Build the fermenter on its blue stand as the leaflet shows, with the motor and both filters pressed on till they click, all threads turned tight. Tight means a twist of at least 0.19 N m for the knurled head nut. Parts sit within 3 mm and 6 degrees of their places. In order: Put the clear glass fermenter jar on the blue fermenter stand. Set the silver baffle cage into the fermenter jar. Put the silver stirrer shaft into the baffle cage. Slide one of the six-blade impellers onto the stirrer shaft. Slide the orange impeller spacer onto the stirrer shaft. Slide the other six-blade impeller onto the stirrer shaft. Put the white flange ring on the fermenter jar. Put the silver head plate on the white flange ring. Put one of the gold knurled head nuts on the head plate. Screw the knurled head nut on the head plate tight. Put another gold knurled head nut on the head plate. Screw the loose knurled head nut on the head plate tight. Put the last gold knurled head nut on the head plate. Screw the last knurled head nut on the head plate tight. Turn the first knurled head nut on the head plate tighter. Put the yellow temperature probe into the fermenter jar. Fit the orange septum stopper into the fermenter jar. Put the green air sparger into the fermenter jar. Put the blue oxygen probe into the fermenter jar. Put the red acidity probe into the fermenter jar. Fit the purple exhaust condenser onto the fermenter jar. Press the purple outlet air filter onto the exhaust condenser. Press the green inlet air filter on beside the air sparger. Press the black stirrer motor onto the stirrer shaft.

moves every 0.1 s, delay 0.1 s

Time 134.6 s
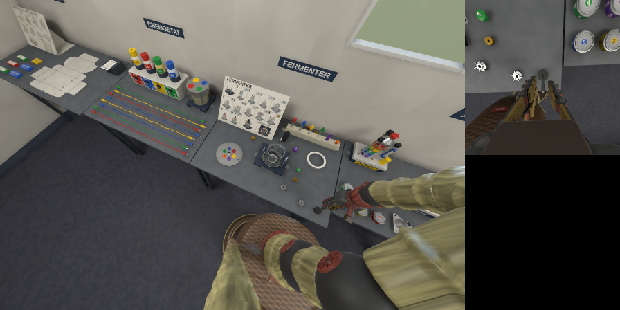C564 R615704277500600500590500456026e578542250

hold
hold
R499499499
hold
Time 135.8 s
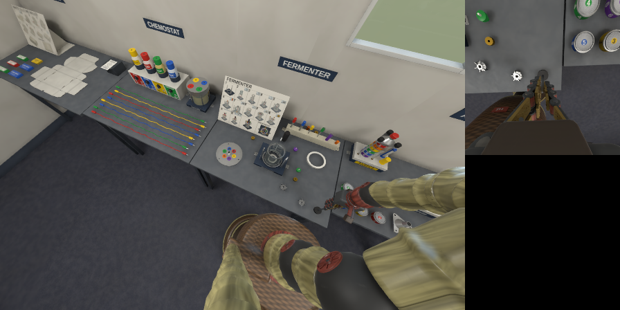C564 R615704277500600501590500456007e578542250

hold
R497487503
R493476508
R485469519
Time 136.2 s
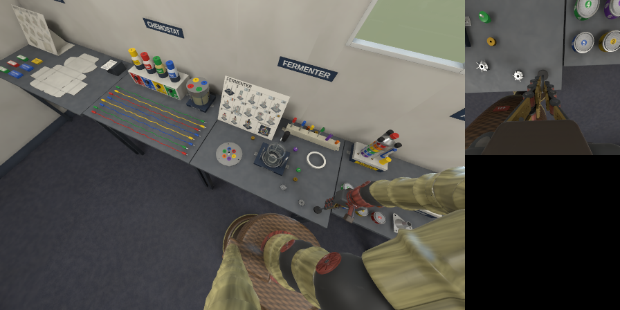C564 R615701278500600501590500456007e576541249

R477469529
R474469536
R473470538500500500500
R473470537
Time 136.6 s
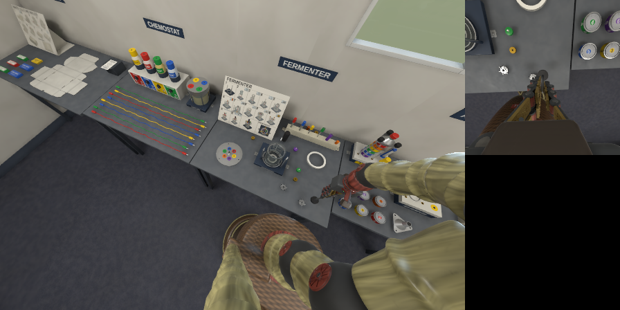C564 R606689290500600500590500456007e565535246

R473469537
R472469537
R473470537
R473470537
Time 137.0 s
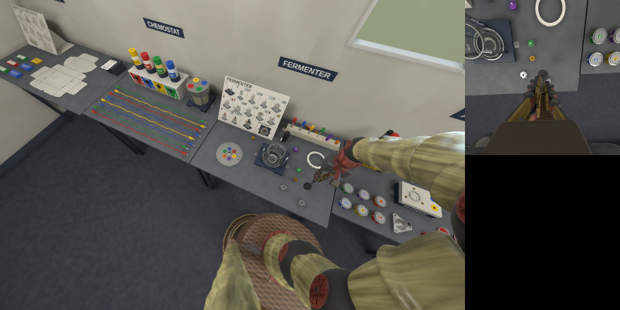C564 R594676306501600500590499456007e557532245

R473470537
R473470537
R473471537
R473474539
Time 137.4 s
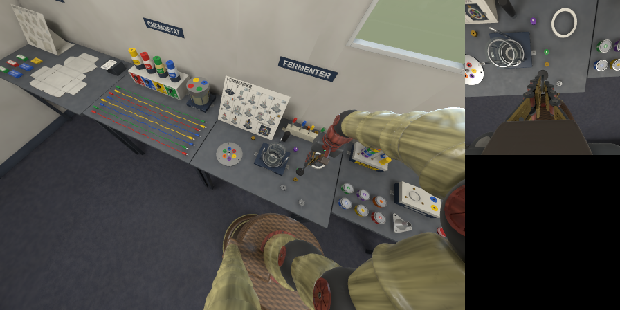C564 R583664322501600500590499456007e553531245

R471480540
R470488542
R469496543
R470508541
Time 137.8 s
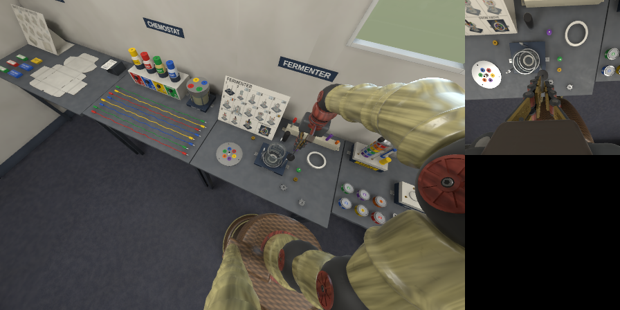C564 R571657340501600500590499456007e551531253

R473519537
R481531525
R489539514
R496543504
